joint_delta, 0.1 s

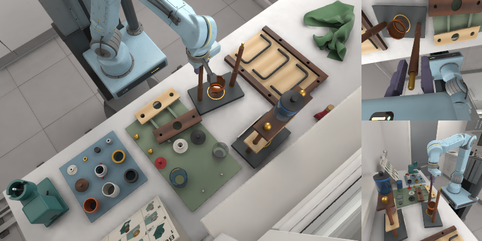R joints -44 15 -30 92 -18 89 166, 485 160 275, 0 0 -100, 1 -100 0, 28. Torso joints 459. Base. Camera 852 -145 1055, -31 18 -93, 61 79 -5

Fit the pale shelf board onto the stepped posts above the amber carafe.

R503495500448466573475500
